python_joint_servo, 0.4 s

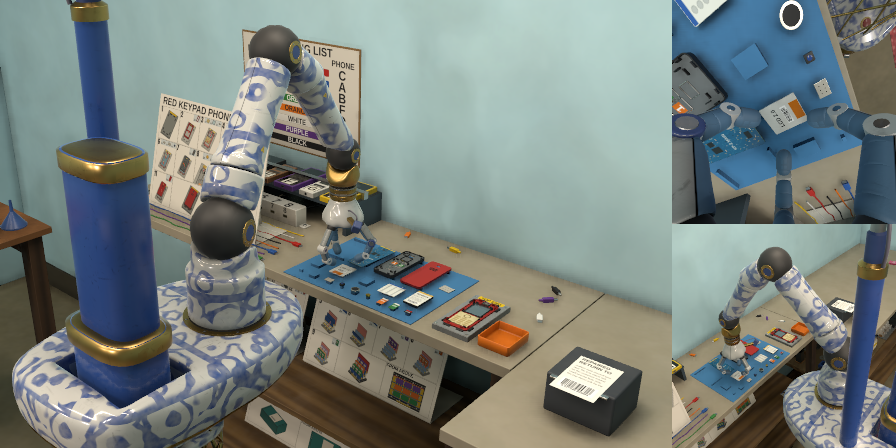R joints -19 32 -10 114 9 34 -117, 479 82 37, 0 0 -100, -50 86 0, 52, tips 0 -34 135, 29 17 135, -30 17 135. Torso joints 512. Base. Camera -786 -1014 838, 69 61 -39, 66 -75 0
arm.servo_j([-0.335, 0.553, -0.169, 1.998, 0.161, 0.593, -2.042])
arm.gripper.move(0.052)
arm.move_thumb(0.000, -0.034, 0.135)
arm.move_index(0.029, 0.017, 0.135)
arm.move_middle(-0.030, 0.017, 0.135)
torso.move(0.512)
base.move(0.000, 0.000, 0.000)

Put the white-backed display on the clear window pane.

arm.servo_j([-0.328, 0.572, -0.162, 2.003, 0.167, 0.569, -2.045])
arm.gripper.move(0.053)
arm.move_middle(-0.030, 0.018, 0.136)
